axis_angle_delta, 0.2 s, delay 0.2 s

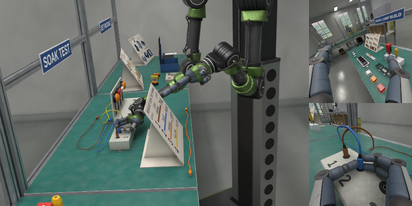R 582 -212 866, 95 25 -20, 27 -96 9, 6, tips 0 -11 128, 12 12 129, -12 11 130. L 569 465 1253, 81 58 -7, 50 -75 -43, 126, tips 0 75 145, 12 -74 147, -12 -74 147. Base. Camera 1095 1360 1556, -40 -86 -32, -89 45 -9

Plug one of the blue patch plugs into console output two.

right position: -0.1 0.0 -1.1; rotation: 0.22 0.97 -0.14 0.4; gripper: 0.0; thumb: 0.0 1.8 -1.4; index: 0.0 -1.5 -0.8; middle: 0.0 -1.5 -0.9
left position: 0.1 -0.1 0.0; rotation: 0.36 0.93 -0.04 0.1
base: 0.0 0.0 0.0
